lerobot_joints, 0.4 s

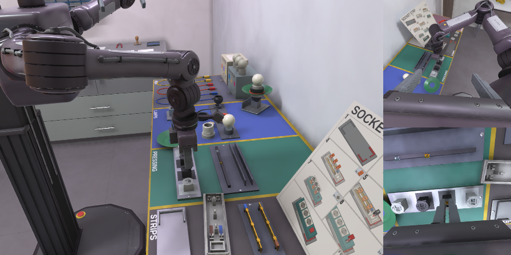R joints 106 60 -117 105 -75 4 -44, 456 -309 871, 0 0 -100, -4 -100 0, 7. L joints 109 43 -47 127 -72 28 -57, 319 -27 1271, 17 -75 -64, -97 -22 0, 110. Torso joints 688. Base. Camera 396 -962 1347, 10 87 -48, 99 -14 -5
{"right_j1.pos": 106.4, "right_j2.pos": 59.9, "right_j3.pos": -117.3, "right_j4.pos": 105.1, "right_j5.pos": -75.3, "right_j6.pos": 4.2, "right_j7.pos": -44.1, "right_grip.pos": 6, "left_j1.pos": 109.1, "left_j2.pos": 42.8, "left_j3.pos": -47.0, "left_j4.pos": 126.9, "left_j5.pos": -72.3, "left_j6.pos": 28.5, "left_j7.pos": -56.9, "left_grip.pos": 100, "t1.pos": 688.2, "forward.pos": 0.0, "left.pos": 0.0, "turn_left.pos": 0.0}

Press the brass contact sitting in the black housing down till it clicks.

{"right_j1.pos": 106.1, "right_j2.pos": 59.9, "right_j3.pos": -117.4, "right_j4.pos": 105.0, "right_j5.pos": -75.0, "right_j6.pos": 4.1, "right_j7.pos": -44.2, "right_grip.pos": 0, "left_j1.pos": 109.1, "left_j2.pos": 42.8, "left_j3.pos": -47.0, "left_j4.pos": 126.9, "left_j5.pos": -72.3, "left_j6.pos": 28.5, "left_j7.pos": -56.9, "left_grip.pos": 100, "t1.pos": 688.2, "forward.pos": 0.1, "left.pos": 0.0, "turn_left.pos": 0.0}
